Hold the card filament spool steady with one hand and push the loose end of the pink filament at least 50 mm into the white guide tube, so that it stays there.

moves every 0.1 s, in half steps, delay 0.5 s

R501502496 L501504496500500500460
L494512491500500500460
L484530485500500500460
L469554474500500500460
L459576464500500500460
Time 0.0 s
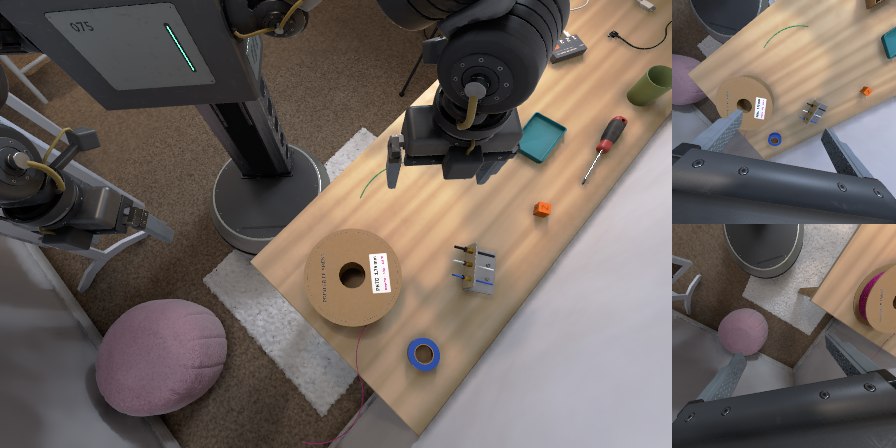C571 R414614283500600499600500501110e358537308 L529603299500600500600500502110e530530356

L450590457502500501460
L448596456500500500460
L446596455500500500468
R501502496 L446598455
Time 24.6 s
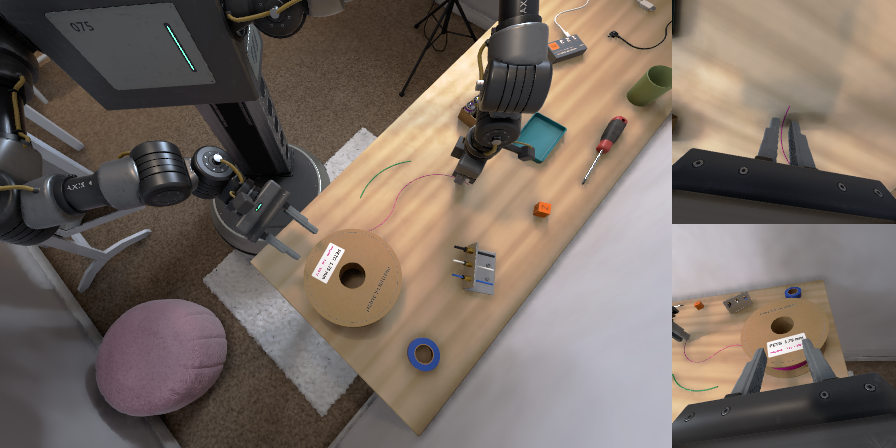C571 R477650289573550453446500416050e367610288 L564677337500600500450500413014e561576383

R501506496 L500502493
hold
hold
hold
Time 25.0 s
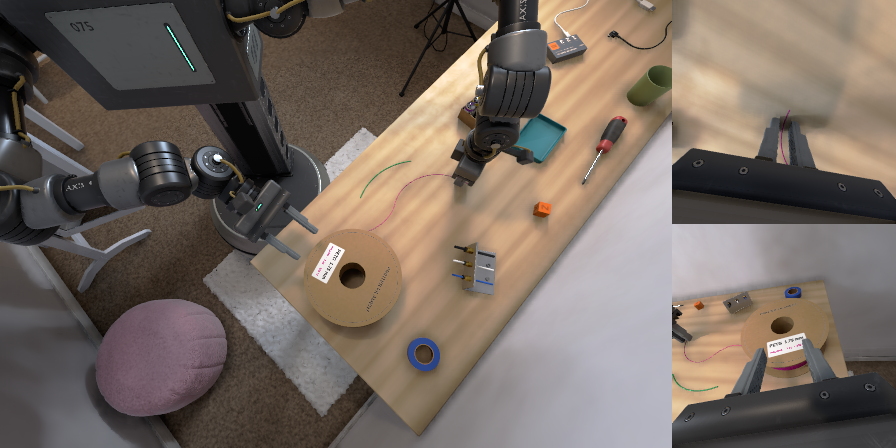C571 R477650290573550453446500416050e367610288 L564679337500600500450500414014e562578382

R501506496500500500500
hold
hold
L502504491
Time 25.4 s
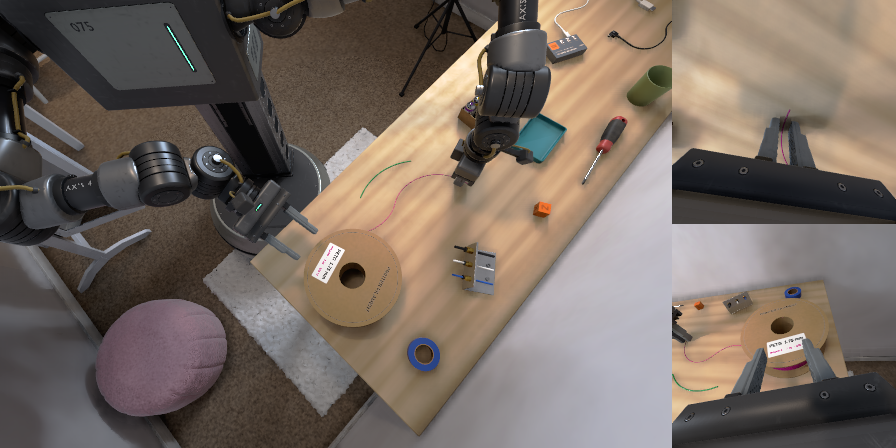C571 R477650289573550453446500416050e367610288 L564679337500600500449500414014e562578382

L502504491501502498486
hold
R502508497
L503506492
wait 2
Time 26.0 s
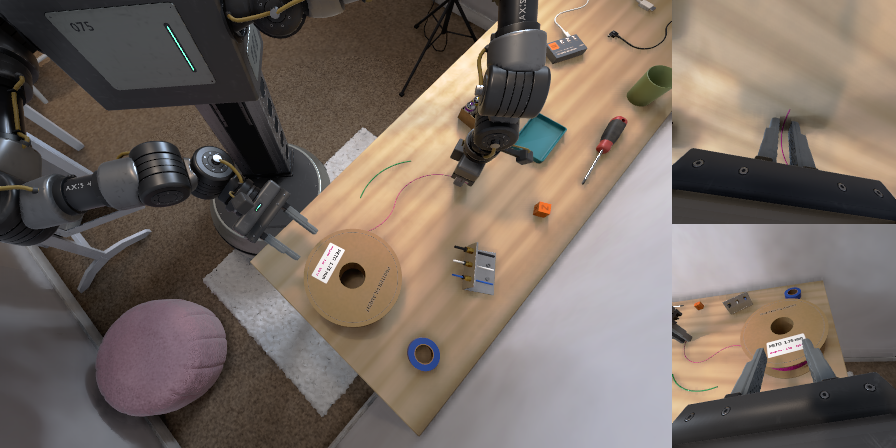C571 R477649289573550453446499416050e367610287 L564679337500600500450500414014e562578382

hold
hold
hold
hold
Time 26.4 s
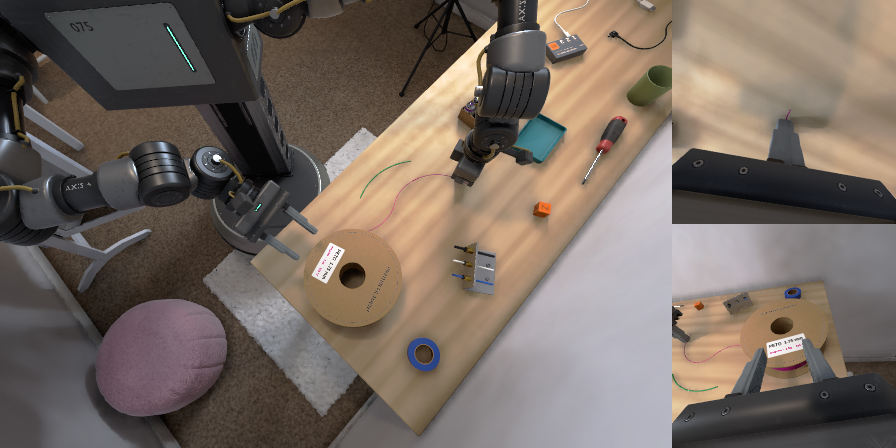C571 R477649289573550453446500416050e367610288 L564679337500600500449500414000e562578382

hold
hold
hold
hold
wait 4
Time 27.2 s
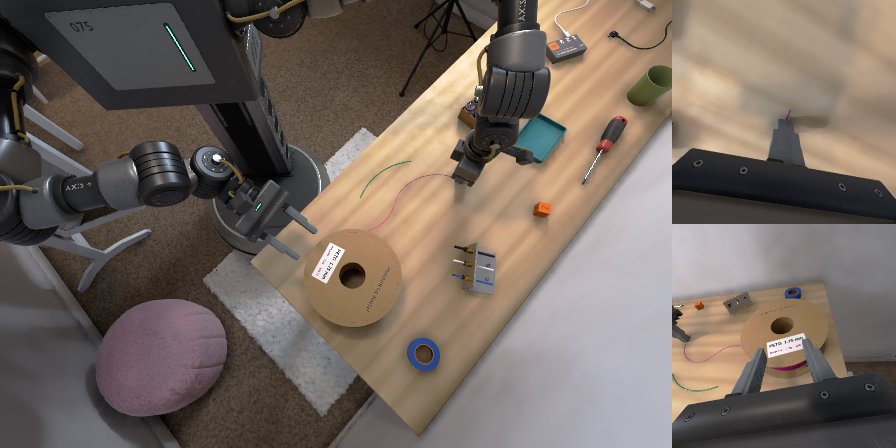C571 R477649289573550453446500416050e367610288 L564679337500600500449500414000e562578382

hold
hold
hold
hold
hold
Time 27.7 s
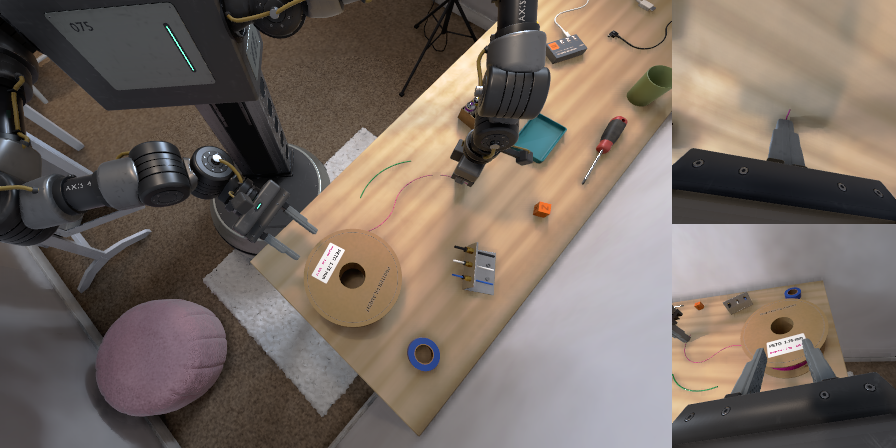C571 R477649289573550453446500416050e367610288 L564679337500600500449500414000e562578382

hold
hold
hold
hold
hold
